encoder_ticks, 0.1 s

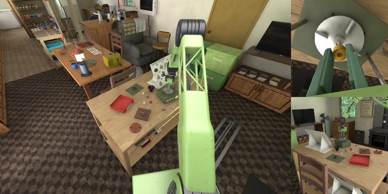R joints 12 53 91 0 36 -77, 929 -185 133, 0 0 -100, 91 -42 0, 23. Torso joints 816. Base. Head -8 43. Camera 22 183 892, 72 -10 -68, -14 -99 0
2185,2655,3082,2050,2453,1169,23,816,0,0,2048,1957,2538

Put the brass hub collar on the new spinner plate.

2185,2659,3083,2050,2448,1169,13,816,0,0,2048,1956,2538
